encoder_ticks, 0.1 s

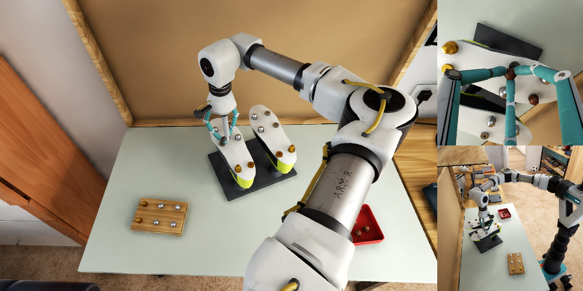R joints 94 54 -97 85 -88 86 -150, 570 -285 201, 0 0 -100, 100 2 0, 13, tips 0 -13 199, 11 7 199, -11 7 199. Torso joints 383. Camera 39 -208 852, 61 -6 -79, -19 -98 -7
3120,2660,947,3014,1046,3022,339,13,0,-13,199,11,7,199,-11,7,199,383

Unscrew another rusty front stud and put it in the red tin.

3130,2746,950,3083,1044,3035,538,0,0,-7,198,-1,2,195,-1,2,195,383
